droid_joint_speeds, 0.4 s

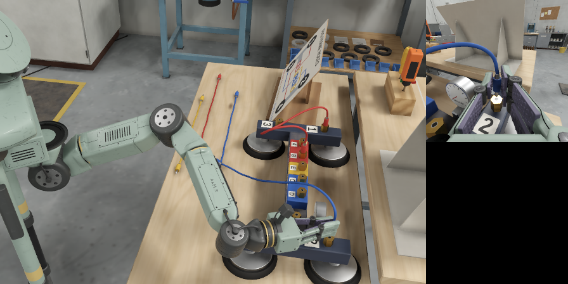R joints 15 111 109 86 153 83 -105, 792 -515 171, 98 -18 -9, -18 -98 -1, 13. Torso joints 539. Base. Camera 208 -1067 1023, 34 70 -62, 90 -43 1

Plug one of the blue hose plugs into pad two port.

[0.02, -0.06, 0.04, -0.01, 0.07, 0.03, -0.09, 1.00, 0.000, 0.000, 0.000, 0.000]
